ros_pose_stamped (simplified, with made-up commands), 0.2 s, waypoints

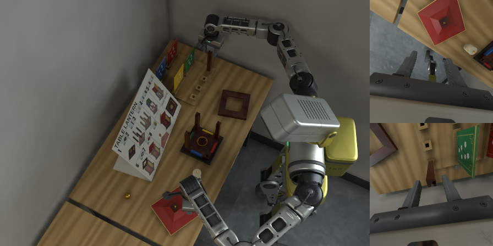R 424 -561 172, 0 0 -100, 93 -36 0, 45. L 449 220 238, 0 0 -100, 0 -100 0, 60. Base. Camera 404 699 1856, 5 -45 -89, -100 -10 -1
right_pose: {position: {x: 0.4242, y: -0.5607, z: 0.1722}, orientation: {x: 0.824, y: 0.566, z: -0.001, w: 0.000}}
right_gripper: {position: 0.0445}
left_pose: {position: {x: 0.4495, y: 0.2201, z: 0.2383}, orientation: {x: -1.000, y: 0.000, z: 0.000, w: 0.000}}
left_gripper: {position: 0.0596}
base: {forward: 0.0000, left: 0.0000, turn_left: 0.000}

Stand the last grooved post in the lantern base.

right_pose: {position: {x: 0.4248, y: -0.5593, z: 0.1301}, orientation: {x: 0.824, y: 0.567, z: 0.000, w: 0.000}}
left_pose: {position: {x: 0.4498, y: 0.2204, z: 0.2389}, orientation: {x: -1.000, y: 0.000, z: 0.000, w: 0.000}}
base: {forward: -0.0007, left: 0.0000, turn_left: 0.000}
